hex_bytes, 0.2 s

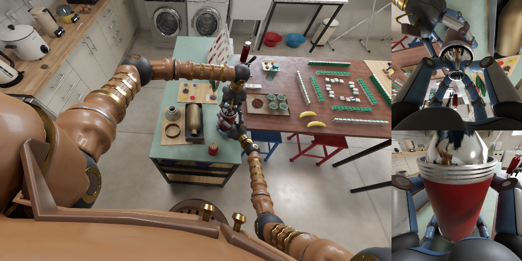R 205 892 617, -42 15 89, 69 70 21, 145, tips 0 -85 179, 78 4 179, 5 80 179, -81 -4 179. L 207 739 613, 7 97 23, -88 16 -45, 34, tips 0 28 178, 28 0 179, 0 -26 178, -28 1 178. Base. Head 16 59. Camera 980, 0 86 51, 100 0 0

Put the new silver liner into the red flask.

80080080080080080055280080080080080080080080080080080080080280B82081180A7DEE498008E988B9807E98E78266B28C26A580F8CD800800800800800
